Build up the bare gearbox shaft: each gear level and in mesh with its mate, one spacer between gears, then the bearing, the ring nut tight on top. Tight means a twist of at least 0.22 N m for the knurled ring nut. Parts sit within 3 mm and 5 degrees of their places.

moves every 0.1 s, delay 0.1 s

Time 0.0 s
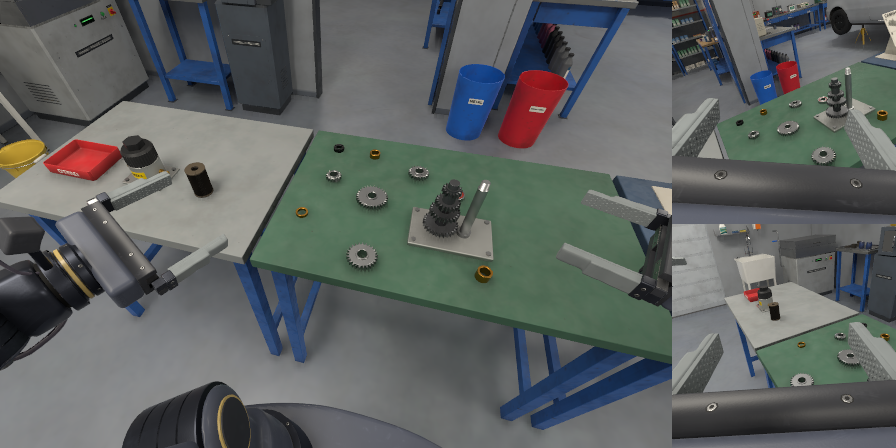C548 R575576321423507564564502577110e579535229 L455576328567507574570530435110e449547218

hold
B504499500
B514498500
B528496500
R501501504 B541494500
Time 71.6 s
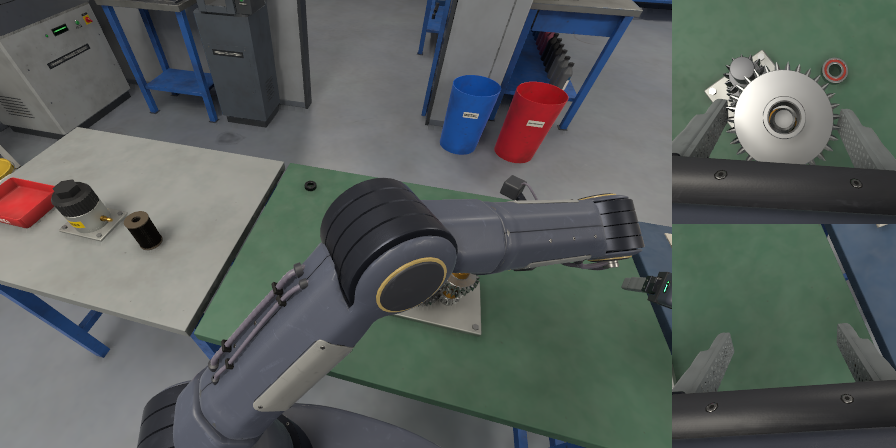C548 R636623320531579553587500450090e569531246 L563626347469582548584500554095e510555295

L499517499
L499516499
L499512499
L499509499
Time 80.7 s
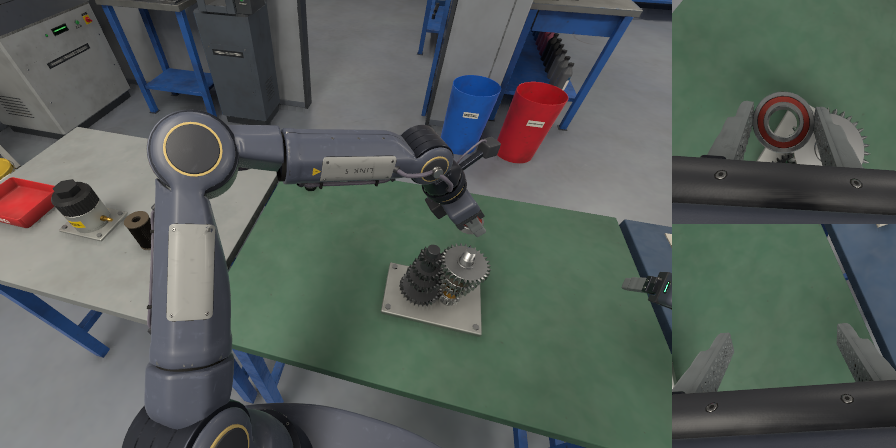C548 R636622320531579553587500450090e569531246 L567620356560579514523501403051e457557330

L495499469e499481482
L496499478499499500500
L498499488
hold
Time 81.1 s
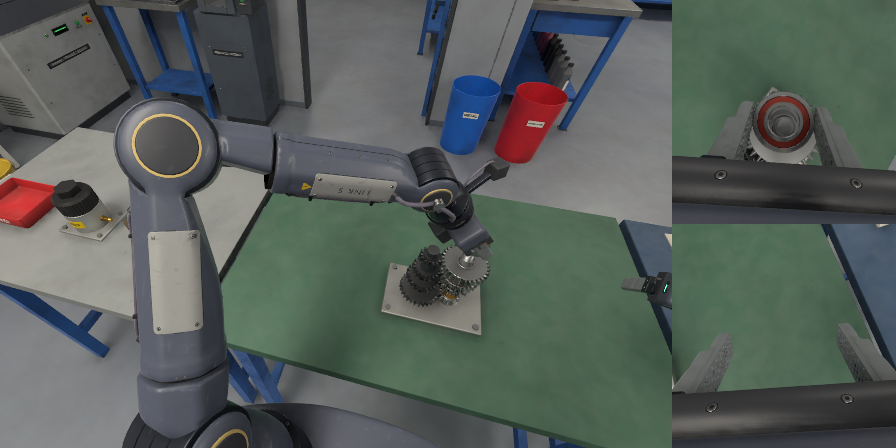C548 R636623320531579553587500450090e569532246 L566620346559579515525500403051e457552325

L499499499
hold
L499500499
L499505499
L500510499
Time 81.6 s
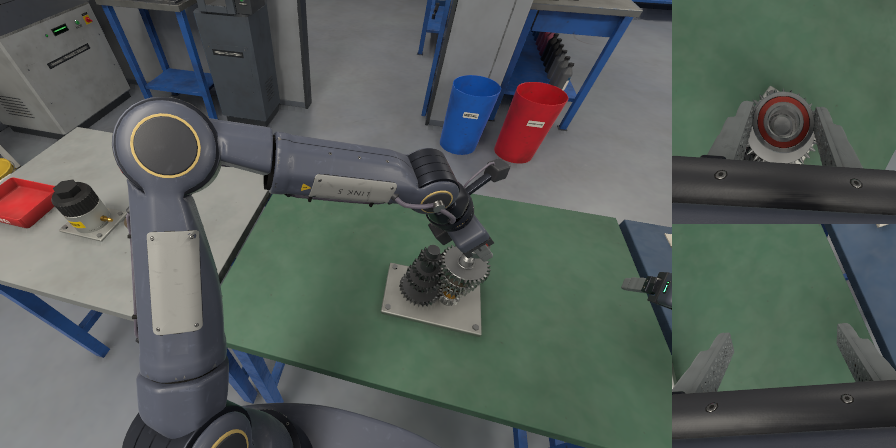C548 R636623320531579553587500450090e569532246 L566621346559579515525500403051e457552325

L500512499
L499512499
L499512499
L499513499
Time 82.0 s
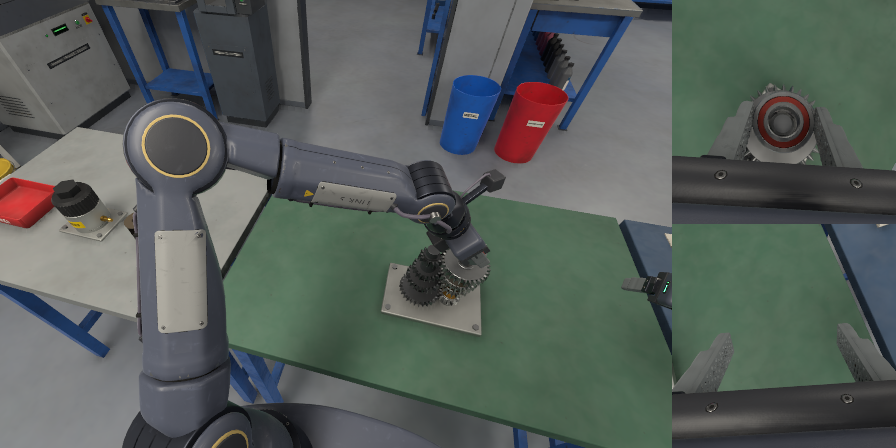C548 R636623320531579553587500450090e569532246 L566626346560579515525500403051e459553326

L499512499
L499510498
L500508499
hold
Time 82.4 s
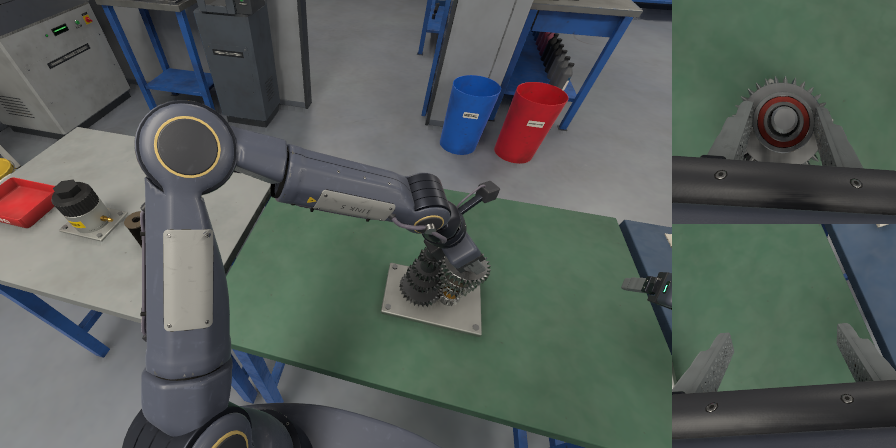C548 R636623320531579553587500450090e569532246 L566631346559579515525500403051e460554326

hold
L499499499
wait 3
L499499499500500500510
hold
hold
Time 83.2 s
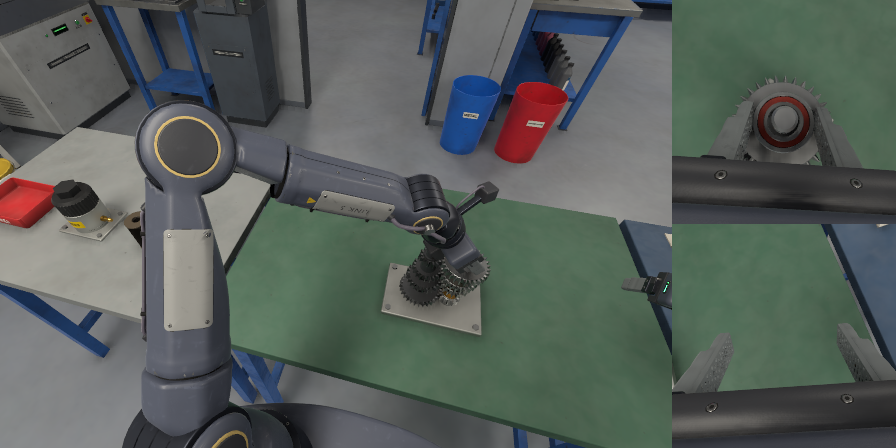C548 R636623320531579553587500450090e569532246 L566631346560579515525500403059e460554326

hold
L496496498
L487488496
L476481498501498500500
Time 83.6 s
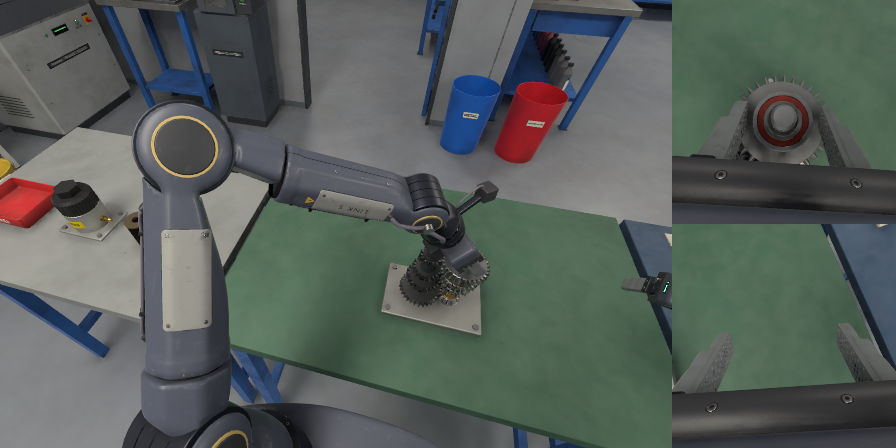C548 R636623320531579553587500450090e569532246 L564629345560579515525500403061e457553325

L464479507501496500500
L459486518500492500500
L460500532499488500500
L464511541500486500500
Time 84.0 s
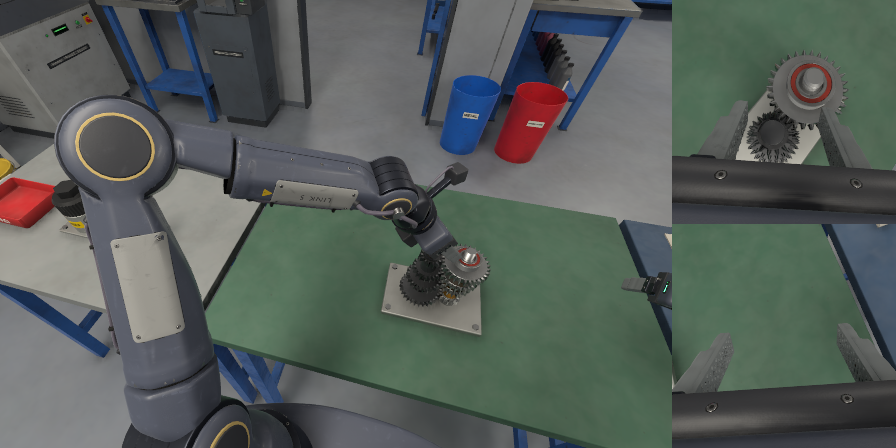C548 R636623320531579553587500450090e569532246 L551623351558579521534500406061e447549321

L466516545500485499500
L466516544500485499500
L465517545501485500500
L465516545501485500500
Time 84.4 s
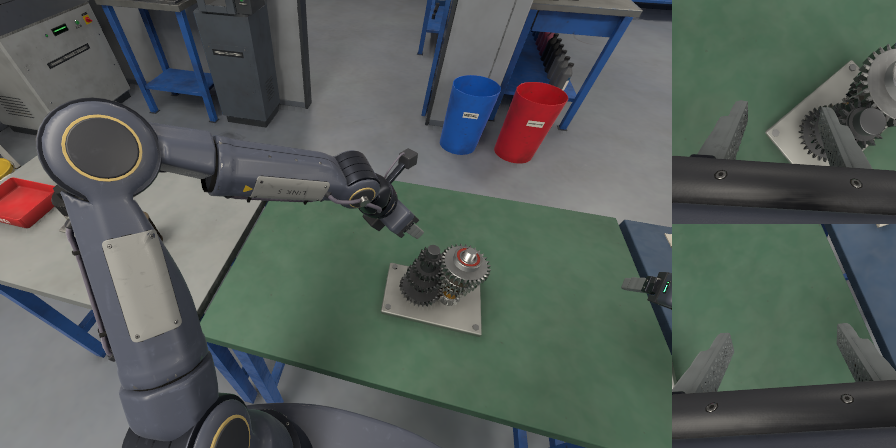C548 R636623320531579553587500450090e569532246 L534631372552578534555500417061e441550320

L467516543501485500500
L466516544501484500500
L466515543501485500500
L464516544501485500500e504508509
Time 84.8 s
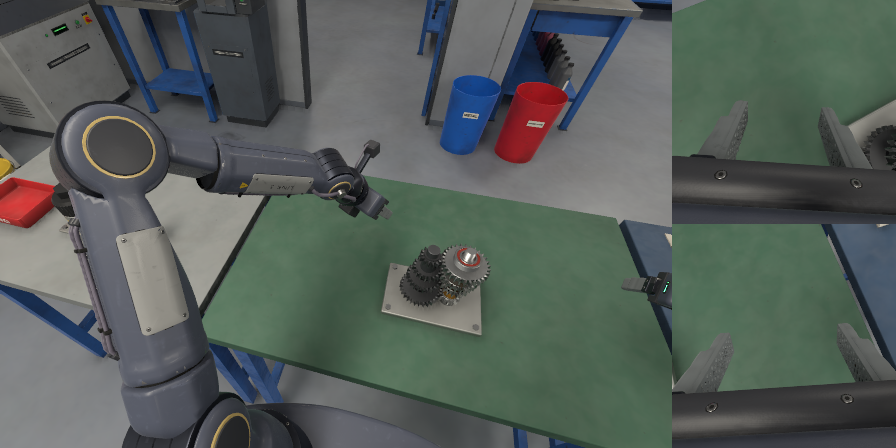C548 R636623320531579553587500450090e569532246 L522637389544578544571500429061e441552322

L466516543501485499500e506509511
L466516543500485499500e507511513
L465515544500485500500e506513515
L465515544501485500500e506515516
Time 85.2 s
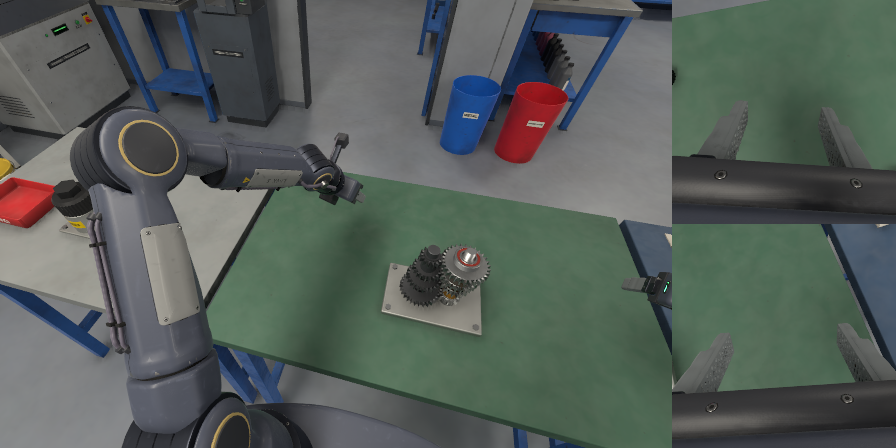C548 R636623320531579553587500450090e569532246 L506645410533578554586499448061e443558329

L465516543501485500500e507518517
L465516542501485500500e507520517
L466516542501485500500e506523518
L468516540501486500500
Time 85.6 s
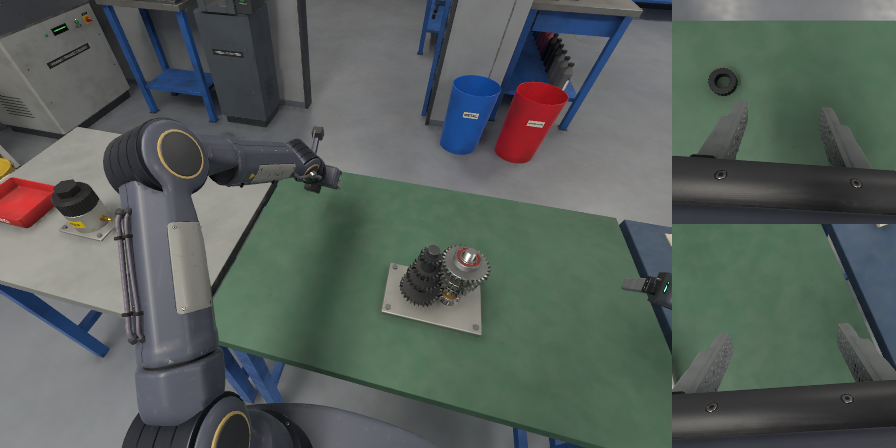C548 R636623319531579553587500450090e569532246 L493652427522577560594500466061e445564334

L472516534501488500500
L476515528501489500500
L483512519501491501500
L490509511501494501500
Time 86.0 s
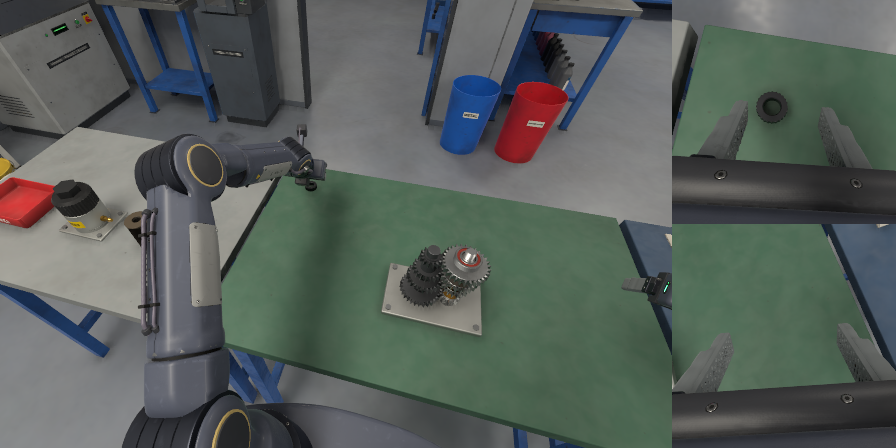C548 R636623319531579553587500450090e569532245 L481659441510577563599500484061e448575342

L497503504
L499500500
hold
hold
hold
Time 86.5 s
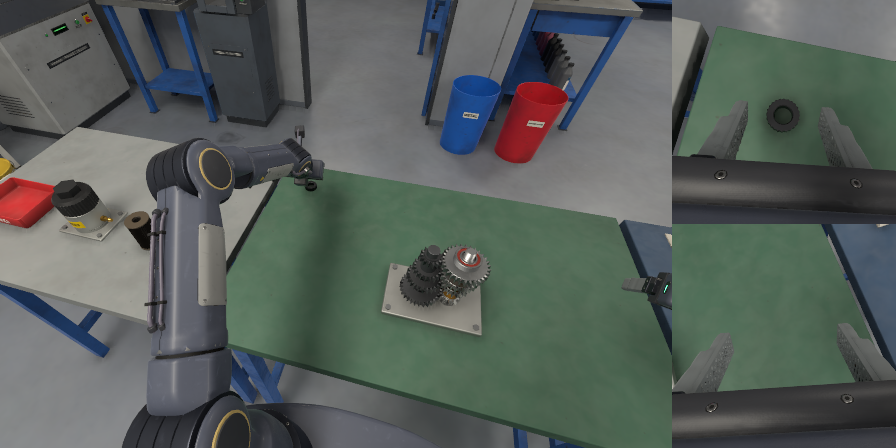C548 R636623319531579553587500450090e569532245 L480661443509577564599501486061e449576342

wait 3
L501507503500500500489
L502514507
L501520508
L500520506
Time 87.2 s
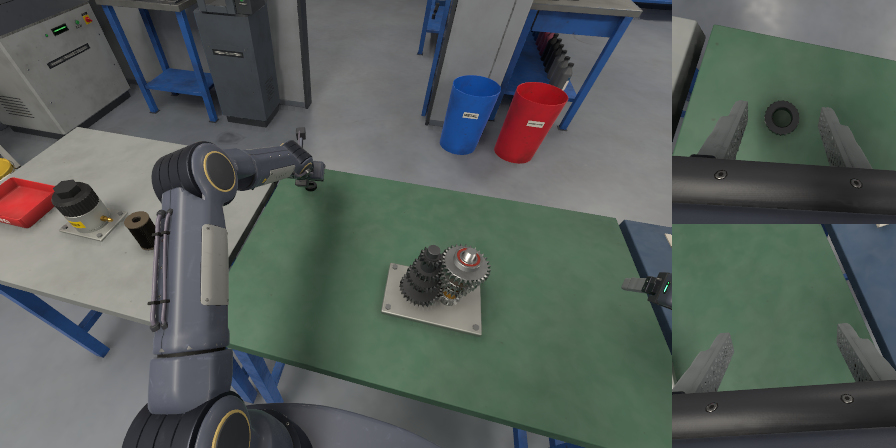C548 R636623319531579553587500450090e569532246 L481664444509577564599500486061e449580344

L500519503
L500514501
L500507500
L500501499
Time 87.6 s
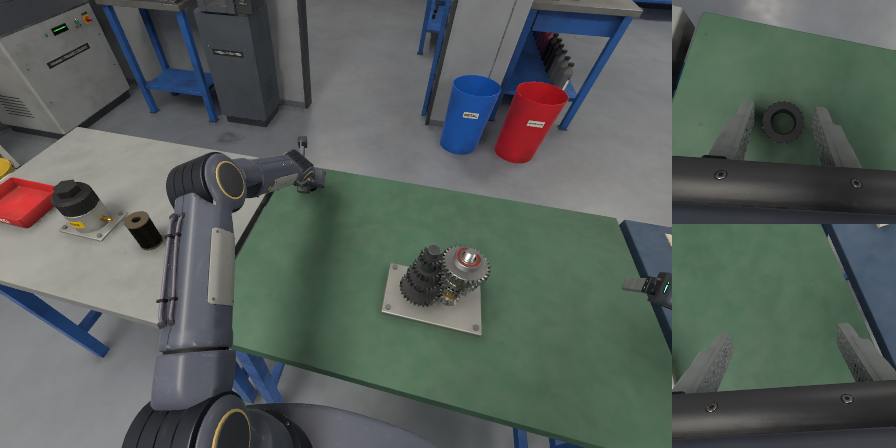C548 R636623319531579553587500450090e569532245 L481672446509577564599501486050e451586347

hold
hold
L500499499500500499460
L500499499500500499460
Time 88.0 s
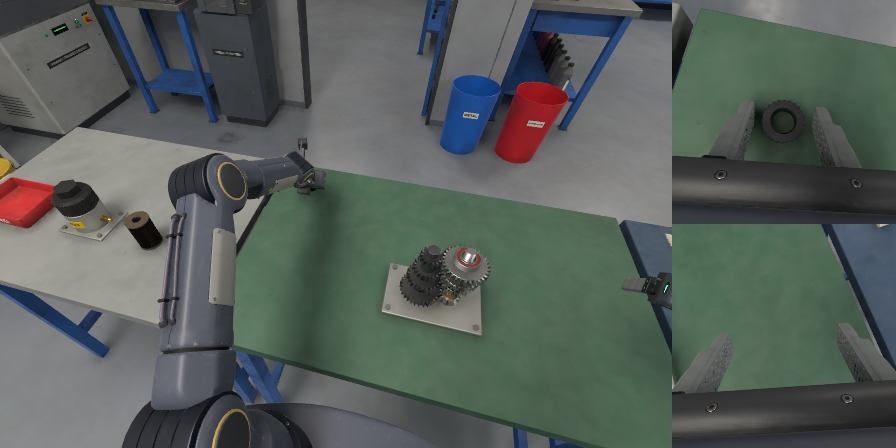C548 R636623319531579553587500450090e569532245 L481672446509577564599501486050e451586347

L499499499500500500460
hold
L500499499500500500460
L500499499500500500490
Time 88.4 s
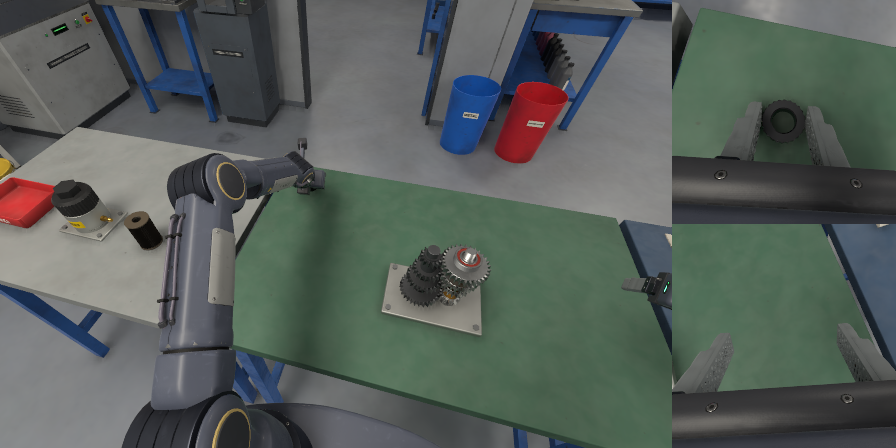C548 R636623319531579553587500450090e569532245 L481672446509577564599500486038e450586347

L500497499500500500490
L502486496500500500490
L506473491500501500500
L517469479500505500500
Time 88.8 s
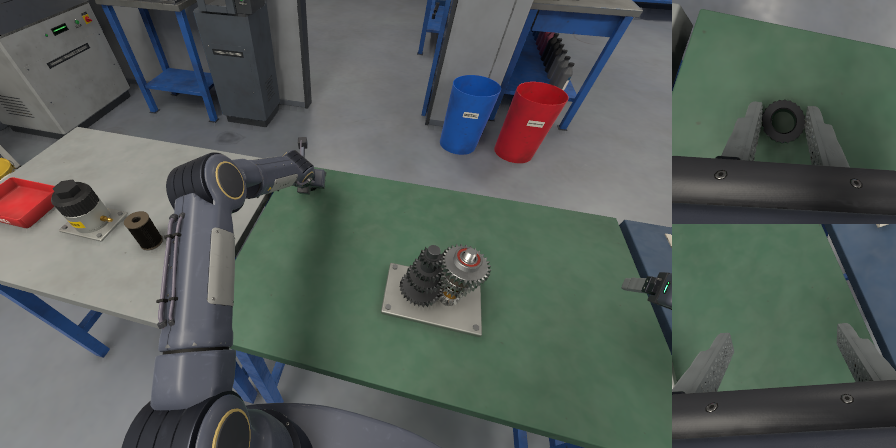C548 R636623319531579553587500450090e569532245 L482670446509577563599500486037e450585346

L529471467500508500500
L535475460500510500500
L535476458500510500500e510466480
L536477457500510500500
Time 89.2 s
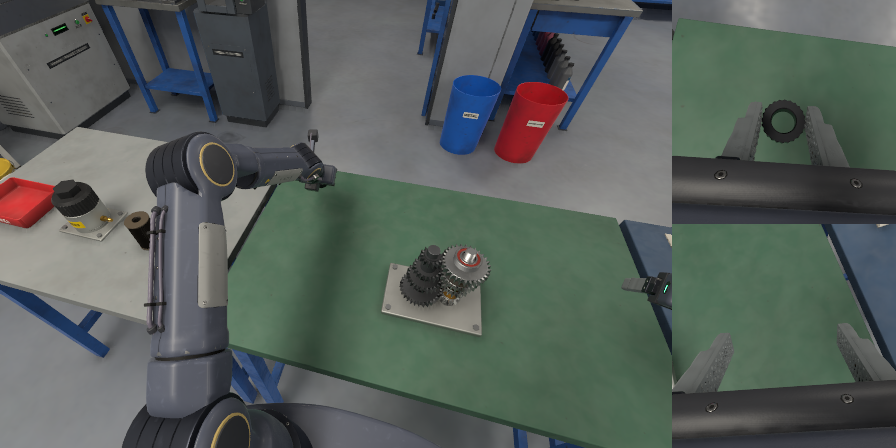C548 R636623319531579553587500450090e569532245 L494657432516577562597500474037e452567337

L536477458500509500500
L535478458499509500500
L535478458499510500500
L536477458500510500500
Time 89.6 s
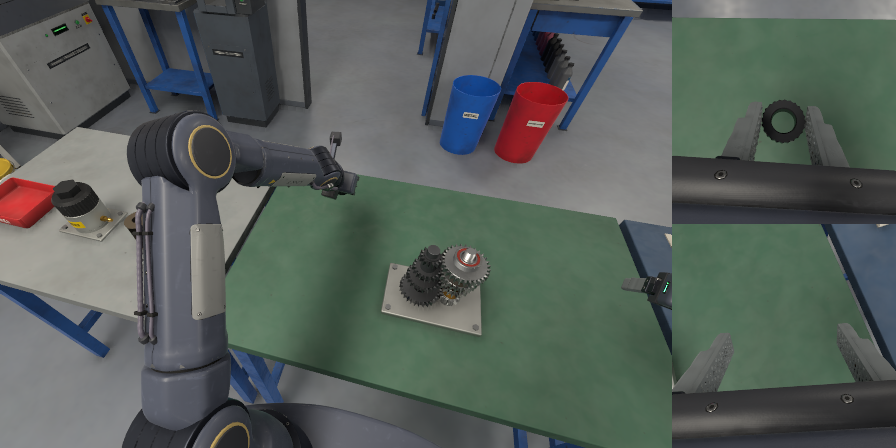C548 R636623319531579553587500450090e569532246 L509648414525577559592500461037e455556328

L536477458500510500500
L535477458500510500500
L535477458500510500500
L534478458500510500500
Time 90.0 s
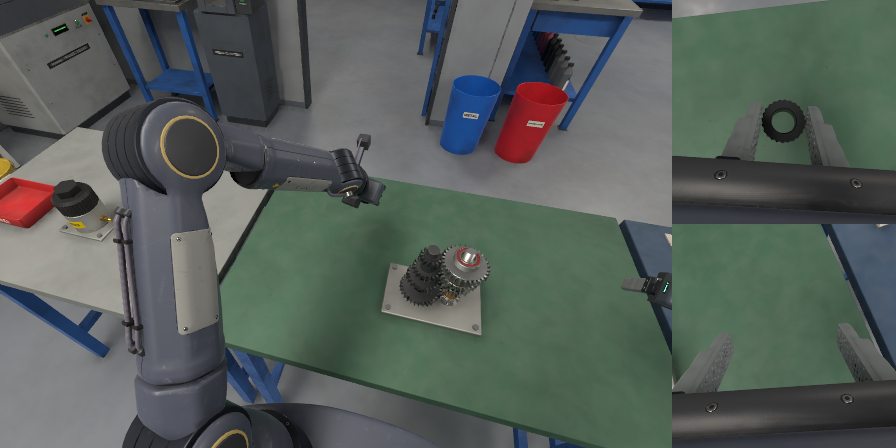C548 R636623320531579553587500450090e569532246 L524638397533577555586501448037e456548320

L535477457499510500500
L535477457499510500500
L535477458500509499500
L535477458500510499500
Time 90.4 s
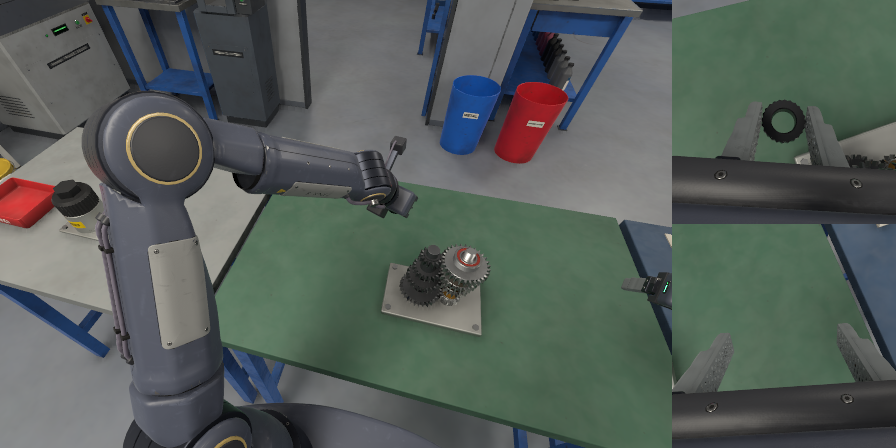C548 R636623320531579553587500450090e569532246 L537630381539577550578500438037e457545316

L536478456500510500500
L535482457500510500500e511494490
L535486457500510500500
L532491460500509500500
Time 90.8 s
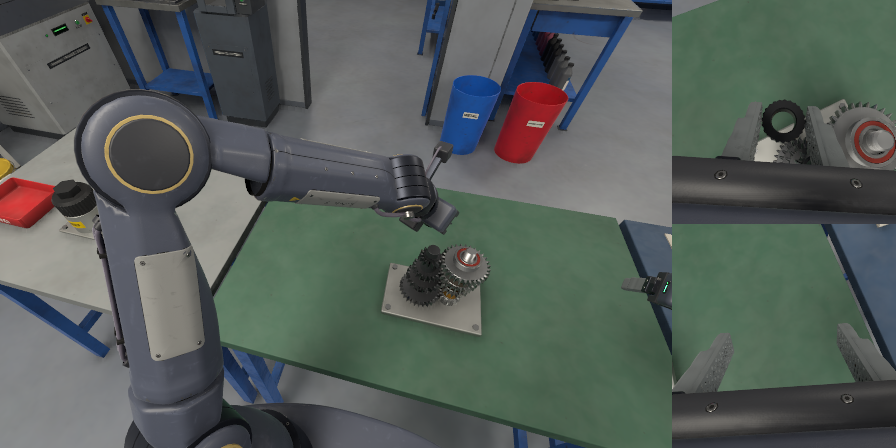C548 R636623320531579553587500450090e569532246 L554621361547577543567500426037e461541310

L527496466500507500500
L521499474500505499500
L514500481500504499500
L506500489
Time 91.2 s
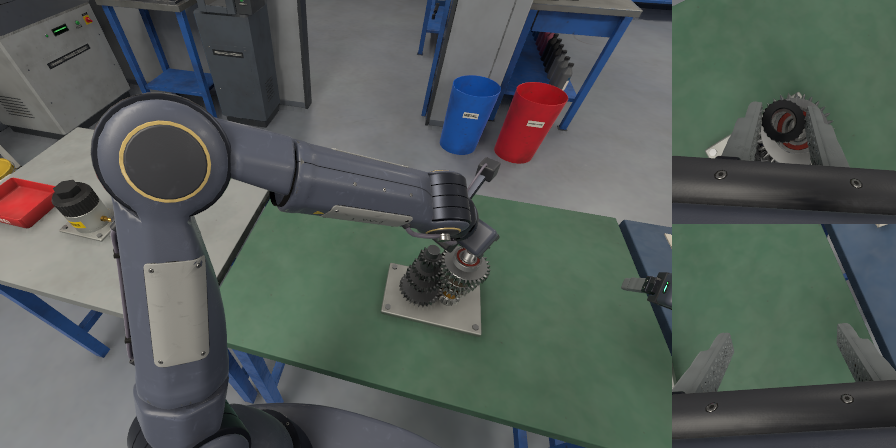C548 R636623320531579553587500450090e569532246 L565619348551577539560500420037e466541309

L501499496500501500500
hold
hold
hold
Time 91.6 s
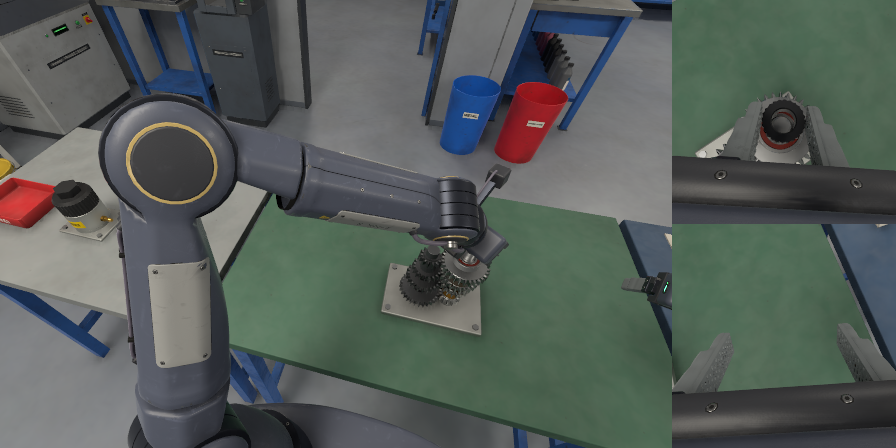C548 R636623320531579553587500450090e569532246 L566619347552577538559500419037e466541309

hold
hold
L498500500
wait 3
L499500499
L499502499
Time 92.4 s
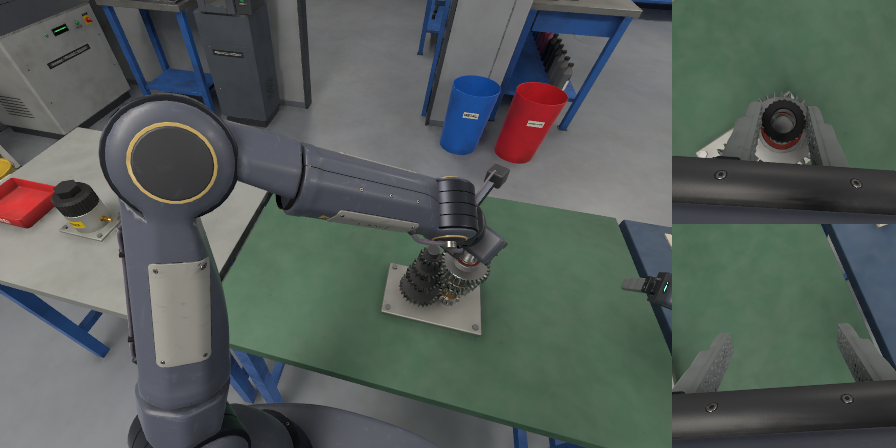C548 R636623320531579553587500450090e569532246 L566620347552577538559500419037e466541309

L499504499
L498504499
L498504498
L499505498
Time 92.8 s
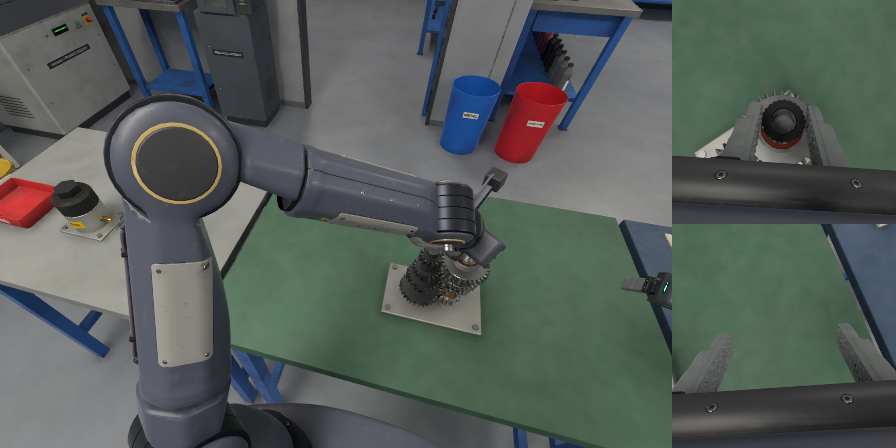C548 R636623320531579553587500450090e569532246 L566622347552577538559500419037e467541309

L499505499
L499505499
L499504499
L499504499
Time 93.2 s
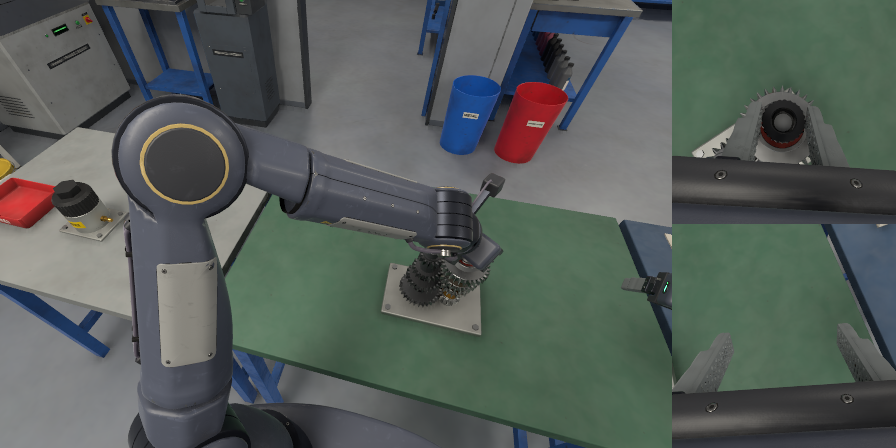C548 R636623320531579553587500450090e569532246 L566624346552577538559500419037e468542309

L498504499
L498505499
L499504499
hold
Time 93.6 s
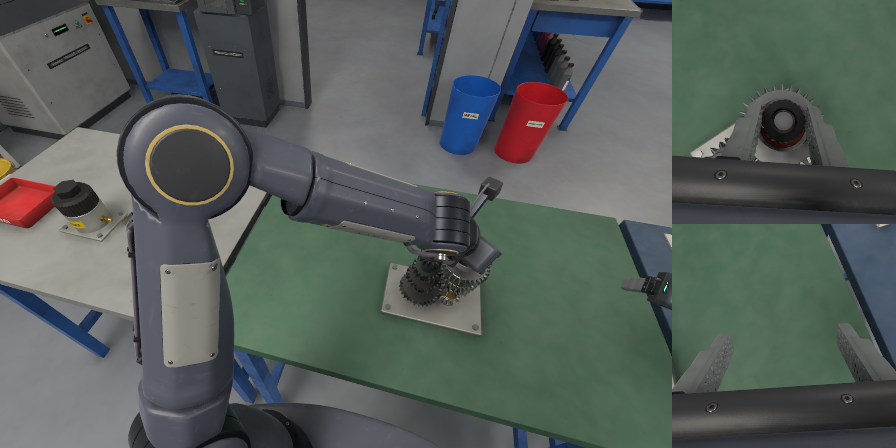C548 R636623320531579553587500450090e569532246 L566625347552576538559500419037e469542309

L499499499500500500500
hold
hold
hold
hold
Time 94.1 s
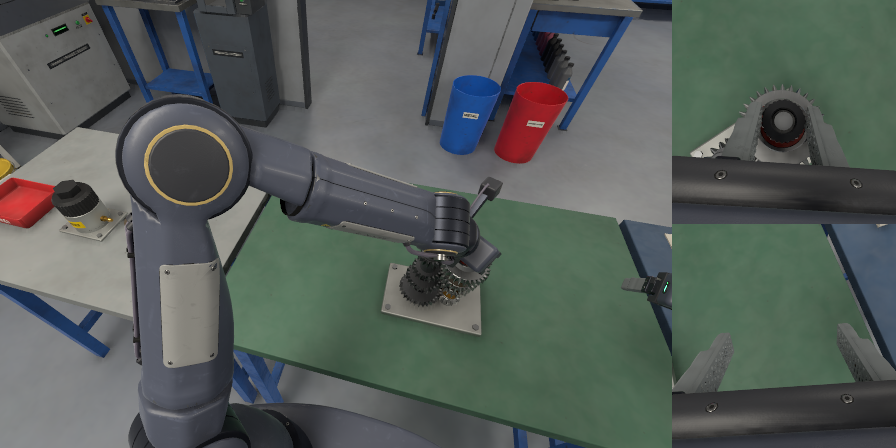C548 R636623320531579553587500450090e569532246 L566625347552576538559500419037e469542309

hold
L499499499500500500511
L499500499499500501500
hold
L499500499500500500500
hold
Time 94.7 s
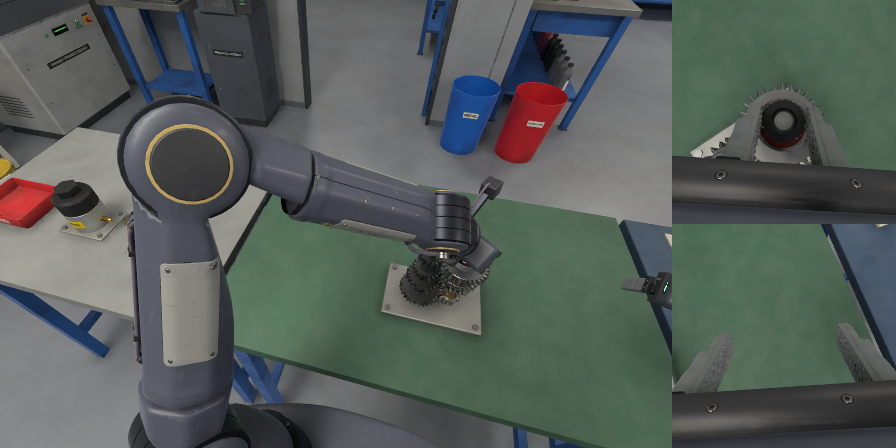C548 R636623320531579553587500450090e569532246 L566625347552577538559500419037e469542309

hold
hold
L499499501497500504500
L500500501493500510500
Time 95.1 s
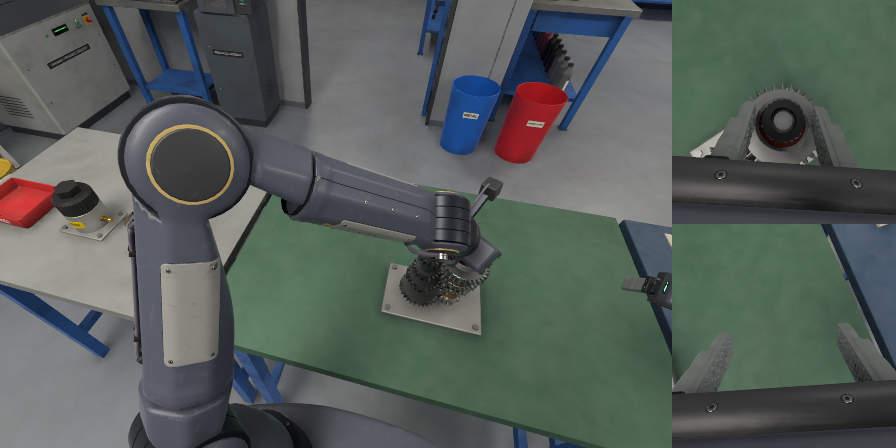C548 R636623320531579553587500450090e569532246 L566625347550578537559500419048e469543311

L500501500490500514500
L499501498489500515500
L497501498488500515500
L497501497488500515500
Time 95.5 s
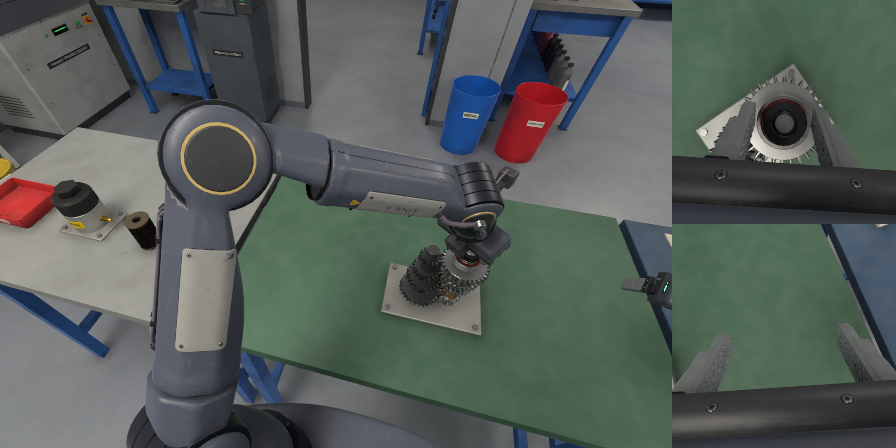C548 R636623320531579553587500450090e569532246 L566626347535590525559500419048e472547316

L497501498489500515500
L497501497489500515500
L497501497489500515500
L497501497489500515500
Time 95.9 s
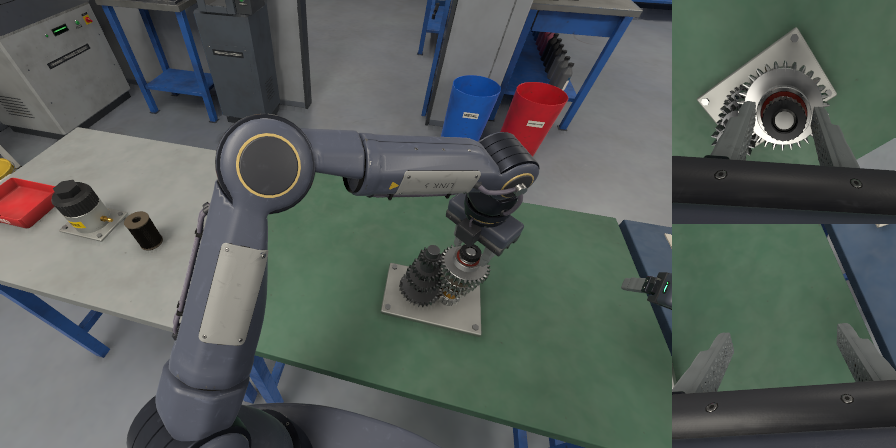C548 R636623320531579553587500450090e569532246 L565627346513599509559500419048e481554321

L497501498491487511500
L498500499496466505500
L498499499499452501500e504500498
L498499499500449500500e500501501
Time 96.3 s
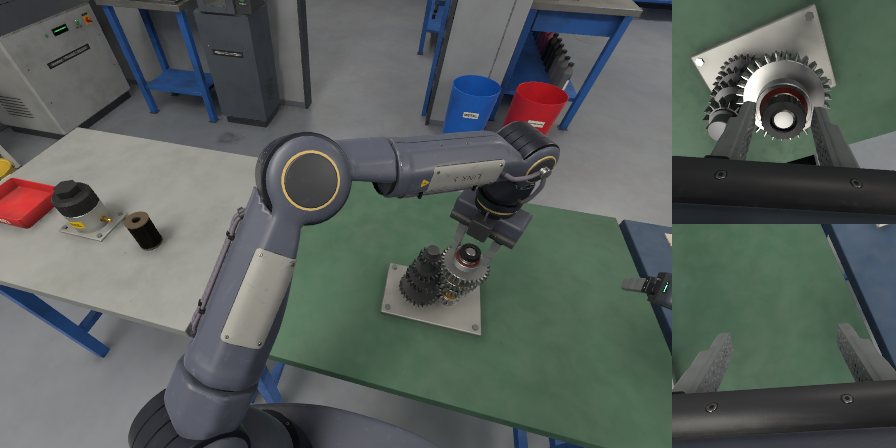C548 R636623320531579553587500450090e569532246 L564627345500600500587500450048e490559322

L498500500500449500500e500501501
L499499500501447500500e501501501
L499499499501447500500
L499499499500448500500e501501500
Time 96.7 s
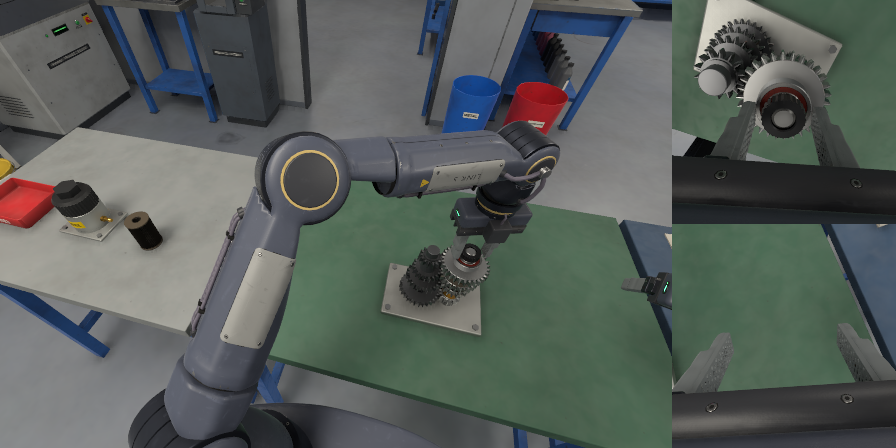C548 R636623320531579553587500450090e569532246 L564627346500600500597500524048e490559322

L499499499500449500500e501502502
L498500500500449500500e500502502
L498500499500461500500e500502503
L499499499500482500500
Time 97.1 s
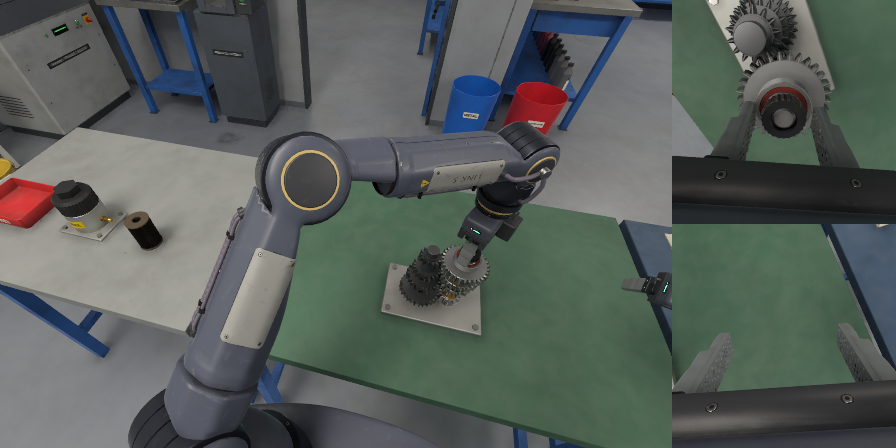C548 R636623320531579553587500450090e569532246 L564627346500600500559500581048e490559322

hold
L499499499500500500460
L498499499500500500460
L498499499500500500460
